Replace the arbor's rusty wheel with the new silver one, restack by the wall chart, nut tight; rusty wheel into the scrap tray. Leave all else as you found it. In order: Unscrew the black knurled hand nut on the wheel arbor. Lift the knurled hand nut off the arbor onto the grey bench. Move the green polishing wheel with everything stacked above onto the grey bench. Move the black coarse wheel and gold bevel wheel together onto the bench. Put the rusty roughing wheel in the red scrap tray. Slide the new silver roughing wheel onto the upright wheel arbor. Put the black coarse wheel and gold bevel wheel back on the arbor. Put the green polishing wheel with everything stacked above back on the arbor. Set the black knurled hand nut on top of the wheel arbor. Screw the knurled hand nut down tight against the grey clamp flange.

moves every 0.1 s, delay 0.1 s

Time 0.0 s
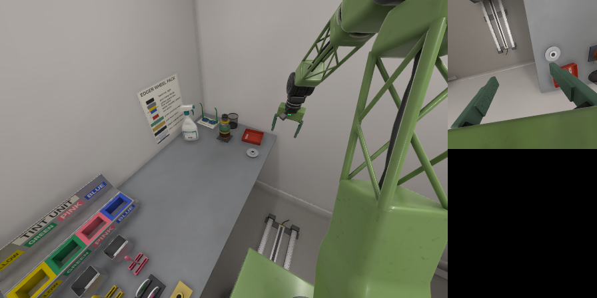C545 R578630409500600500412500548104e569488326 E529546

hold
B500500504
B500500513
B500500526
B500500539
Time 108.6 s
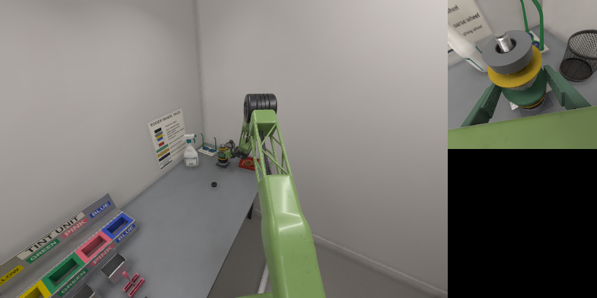C533 R497685518438550560570500572084e539556417 E493533

hold
hold
hold
R504495497
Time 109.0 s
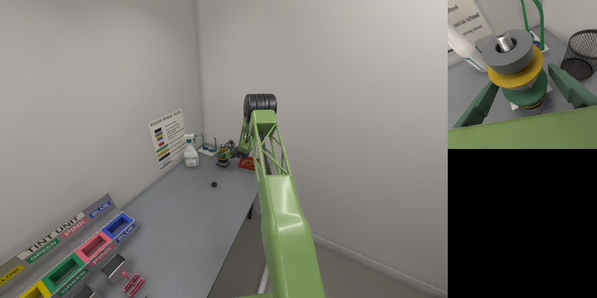C533 R496685518438550560570500572098e539556417 E493533

R508490492
R512485485499499499500
R513484479498497497500
R510486474496494496500
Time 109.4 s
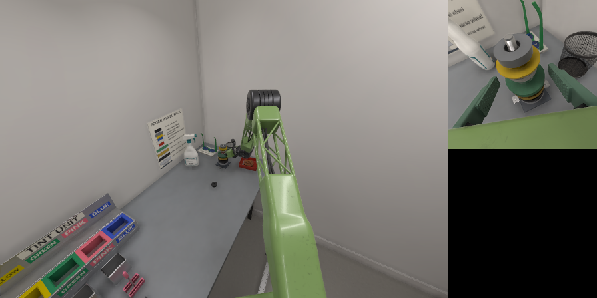C533 R501679512438552559568500573098e542548413 E493533

R505491471495491494500
R500498470494488492500
R496503469493486490500
R493508471492486489500
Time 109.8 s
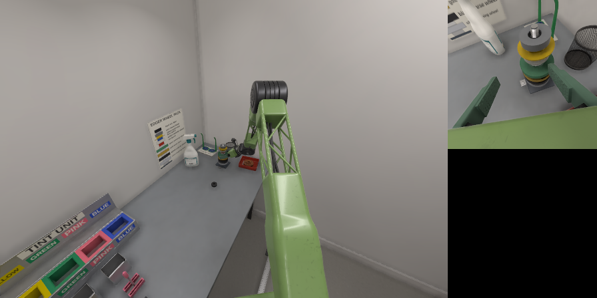C533 R502677498436563543555499583098e544541408 E493533

R491511474493486489461
R489513475494485489500
R489513476494485489500
R490513477495486488500
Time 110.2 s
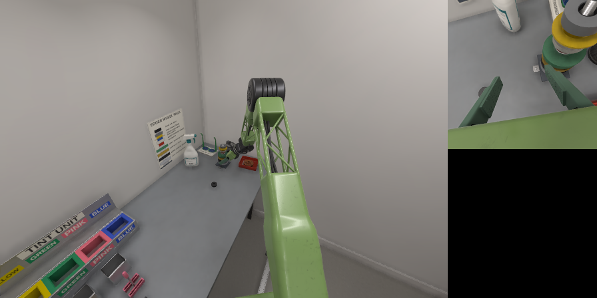C533 R497682487440577523535500594071e539539406 E493533

R491513477496486488500
R490513477497486488500
R491513477497486488500
R491512478498486487500
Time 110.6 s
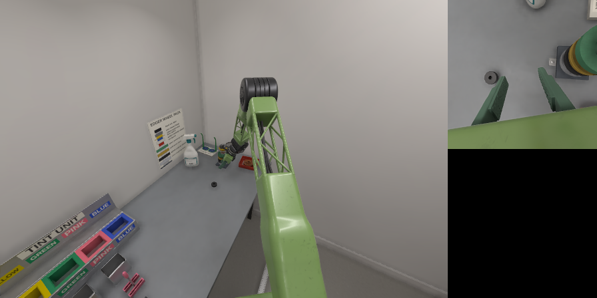C533 R493688477452587508515500599059e531539405 E493533

R491512479499486487500
R491512478499486487500
R492512479500486487500
R492511479501486488500
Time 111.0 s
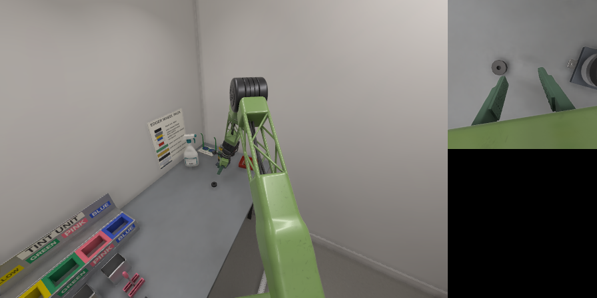C533 R490693468470595499493499600059e521538403 E493533

R492511480501486488500
R492511480502486487500
R492511481502486488500
R492509483503487489500
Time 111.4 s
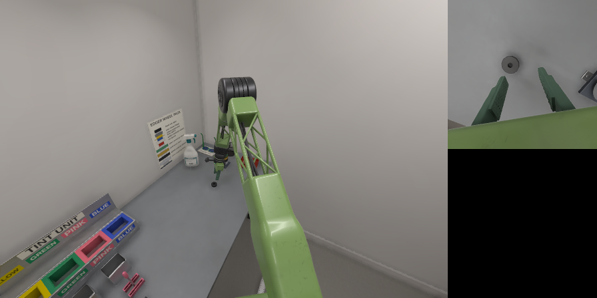C533 R486698459488599497472500596059e510538401 E493533

R493509485503488490500
R495507488502491493500
R498504493502495495500
R499502497
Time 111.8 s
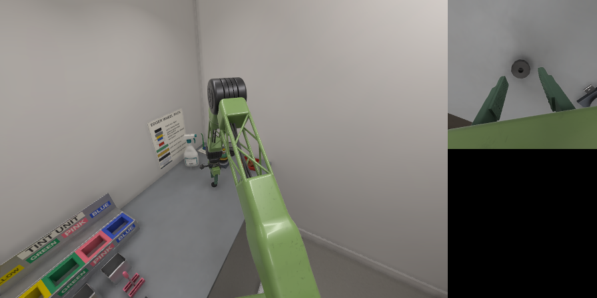C533 R484701454499600500459500591059e503538399 E493533

hold
hold
hold
R500506500
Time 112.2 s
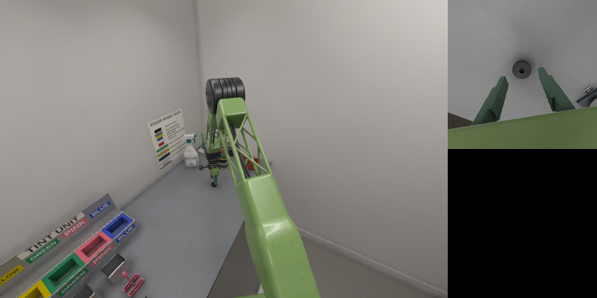C533 R484701454500600500459500591059e502538399 E493533

R500513500
R500521500
R500525499
R500521500
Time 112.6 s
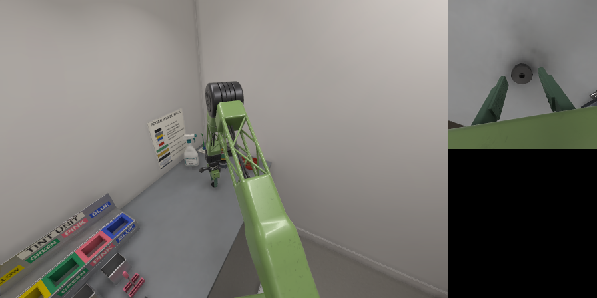C533 R484710453500600500459500591059e501544402 E493533

R500514500
R501506500
R500502500
hold
hold
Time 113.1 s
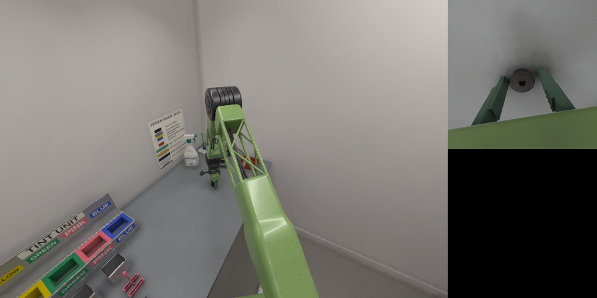C533 R484713454500600500459500591059e500546404 E493533

R500502500500500500490
R500502500500500500490
R500502500500500500490
R500500500500500500460
R500500500500500500460
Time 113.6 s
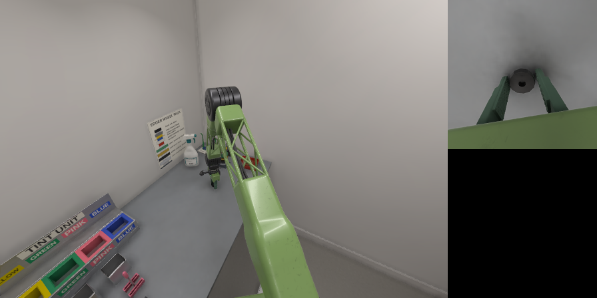C533 R484713453500600500459500591043e500547404 E493533

R500500500500500500460
R500500500500500500490
R500500500500500500490
R500500500500500500490
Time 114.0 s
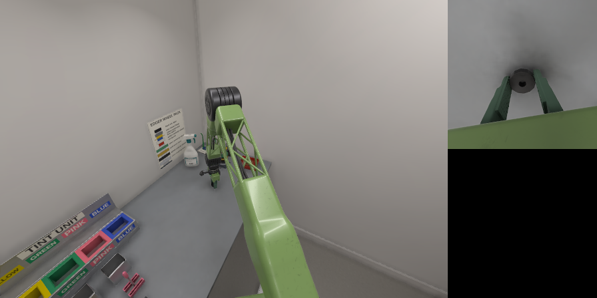C533 R484713453500600500459500591042e500547404 E493533

hold
hold
R500494500500499500500
R501486500500497500500
R501476500500492500500
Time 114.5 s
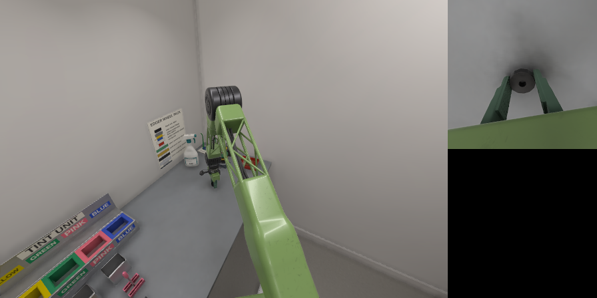C533 R484712453500600500458500591041e501546404 E493533

R502469500500486500500
R504465500500477500500
R505464501500468500500
R505465501500464500500
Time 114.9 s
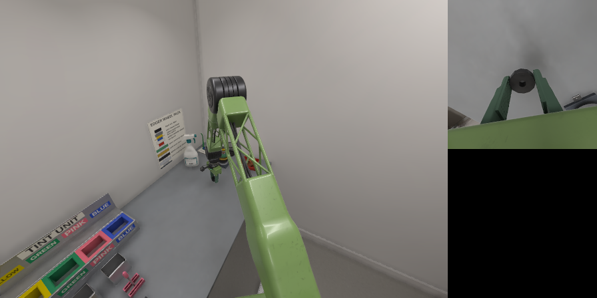C533 R485696454500600501429499570041e504534396 E493533

R505466501500462500500
R506467501500461500500
R506468501500461499500
R506469502500461499500
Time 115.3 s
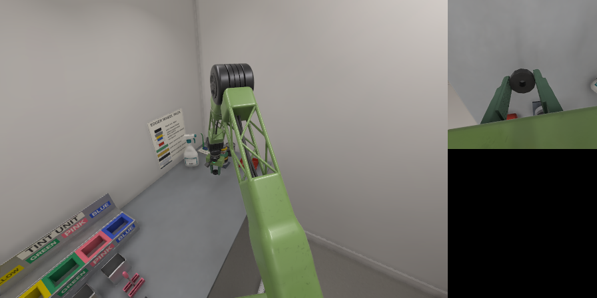C533 R488681454500600501402500519041e508524389 E493533

R506470504499461500500
R506474507499461500500
R505476510500461500500
R505479512500461500500
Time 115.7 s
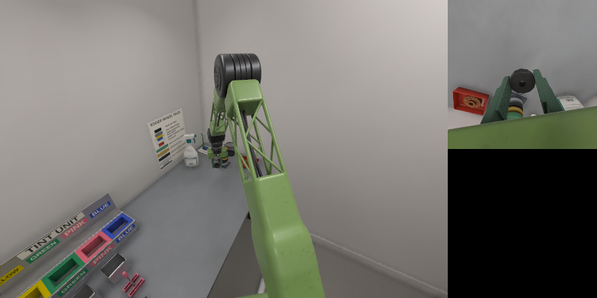C533 R490669457500600500408500460041e512518384 E493533

R505482515500461500500
R505485518500461500500
R505487520500461500500
R505490523500461500500
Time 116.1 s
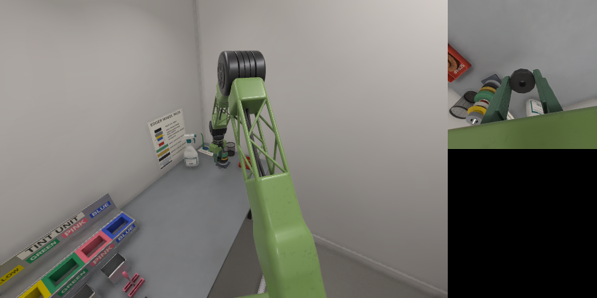C533 R493662465500600500447500415041e514518385 E493533

R505493526501462500500
R504497528501462500500
R504499530500461500500
R504500532500461500500
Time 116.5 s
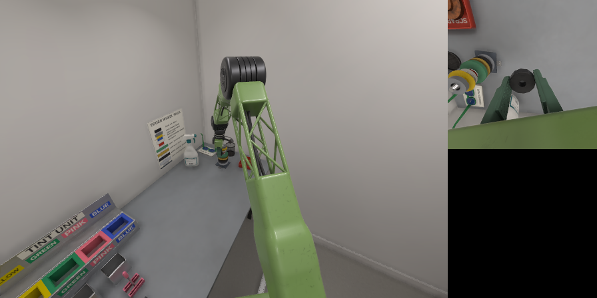C533 R495660477500600500503500400041e516523390 E493533

R504501533501461500500
R504501534501461500500
R505503534500461500500
R505502534500461500500
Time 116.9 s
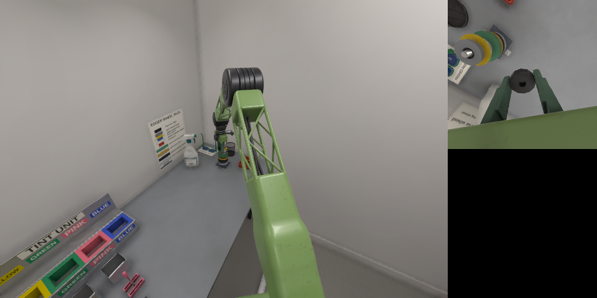C533 R496660490500600500553500415041e517530396 E493533

R504502533501461500500
R503502533501461500500
R504502533500462500500
R504502530500465500500
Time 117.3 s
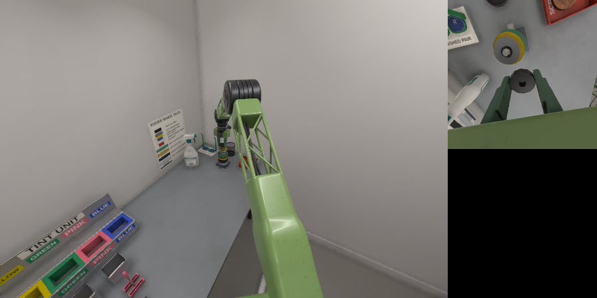C533 R498661506500600499594499466041e518543407 E493533

R504501526501470500500
R503501519501478500500
R501501511500487500500
R500500505500494500500
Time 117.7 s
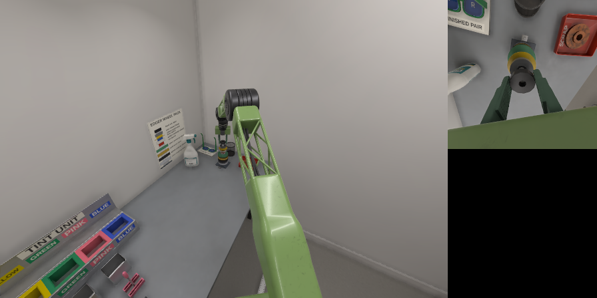C533 R499661515500600500600500498041e519550411 E493533

hold
hold
hold
R500504500
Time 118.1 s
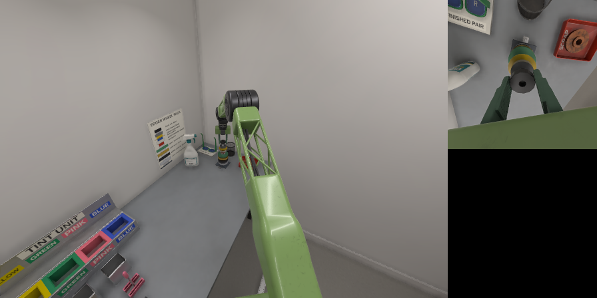C533 R499661515500600500600500502041e519551412 E493533

R500507500
R500508500
R500506500
R500505500
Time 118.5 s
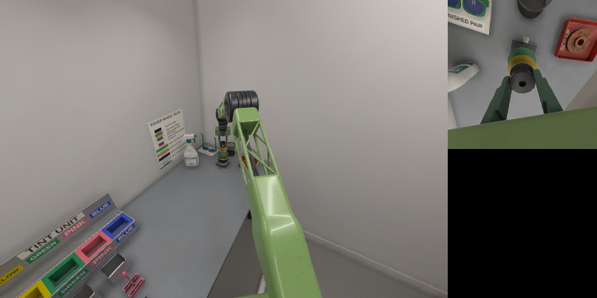C533 R499664515500600500600500501041e519552412 E493533

R500505500
hold
hold
R500504500500511500500
R500504500500523500500
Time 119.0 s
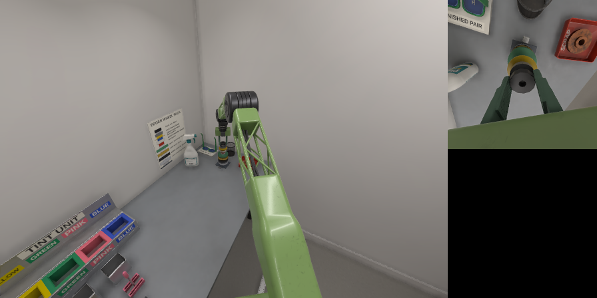C533 R499665515500600500600500501041e519553413 E493533

R500504499500532500500
R500504499500538500500
R500504499500541500500
R500504499500541500500
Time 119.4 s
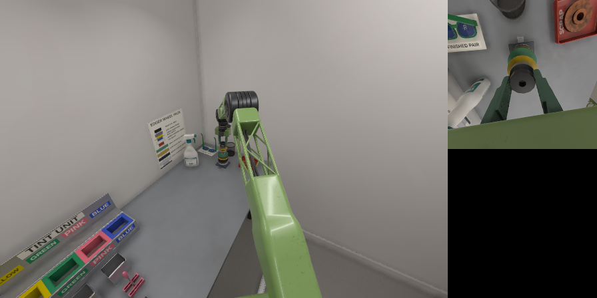C533 R499665515500600500587500451041e519553413 E493533

R500504499500541500500
R500504499500541500500
R500504499500541500500
R500504499500541500500
